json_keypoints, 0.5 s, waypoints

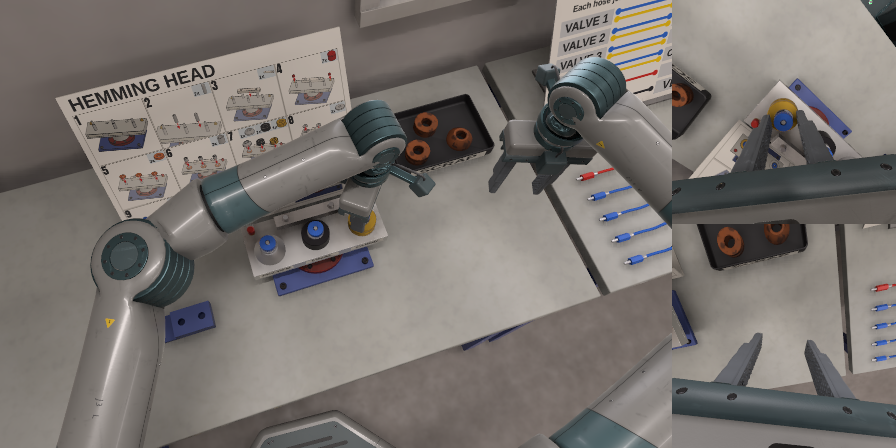R 538 -499 184, 1 0 -100, -27 -96 0, 66. L 563 -229 148, 0 0 -100, -82 57 0, 38. Base. Camera 233 -95 959, 37 -9 -93, -24 -97 0
{"right": {"points": [537.4, -498.7, 304.4, 549.8, -457.4, 184.5, 526.4, -539.7, 184.2]}, "left": {"points": [563.2, -229.2, 267.8, 538.8, -212.3, 147.9, 586.8, -245.5, 147.6]}, "base": [0.0, 0.0, 0.000]}

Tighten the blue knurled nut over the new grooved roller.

{"right": {"points": [537.4, -498.7, 304.2, 549.7, -457.6, 184.3, 526.4, -539.9, 184.2]}, "left": {"points": [562.6, -229.0, 267.8, 537.3, -243.3, 147.8, 588.0, -214.2, 147.9]}, "base": [0.0, -0.1, 0.000]}
